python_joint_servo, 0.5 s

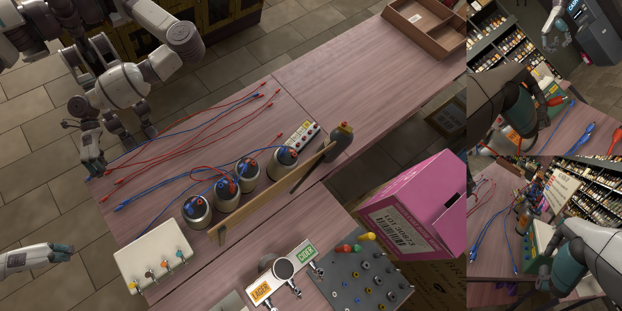R joints 125 49 -97 50 142 -71 -73, 908 -416 263, 10 22 -97, 40 88 24, 10, tips 24 36 133, 26 80 135, 8 54 93. L joints 127 14 -106 117 21 -81 95, 698 -200 216, 52 -5 -85, -79 34 -50, 0, tips 25 -48 133, 28 -66 135, 9 -55 79. Torso joints 414. Base. Camera 1241 -34 1184, -30 27 -91, 58 81 4
right.servo_j([2.175, 0.852, -1.688, 0.876, 2.482, -1.234, -1.270])
right.gripper.move(0.010)
right.move_thumb(0.024, 0.036, 0.133)
right.move_index(0.026, 0.080, 0.135)
right.move_middle(0.008, 0.054, 0.093)
left.servo_j([2.218, 0.243, -1.851, 2.034, 0.373, -1.405, 1.659])
left.gripper.move(0.000)
left.move_thumb(0.025, -0.048, 0.133)
left.move_index(0.028, -0.066, 0.135)
left.move_middle(0.009, -0.055, 0.079)
torso.move(0.414)
base.move(0.000, 0.000, 0.000)

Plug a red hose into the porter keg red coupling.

right.servo_j([2.176, 0.853, -1.688, 0.877, 2.481, -1.233, -1.269])
right.gripper.move(0.011)
right.move_thumb(0.024, 0.037, 0.133)
right.move_index(0.026, 0.081, 0.135)
left.servo_j([2.227, 0.255, -1.849, 2.041, 0.365, -1.389, 1.641])
left.move_thumb(0.027, -0.065, 0.122)
left.move_index(0.031, -0.048, 0.124)
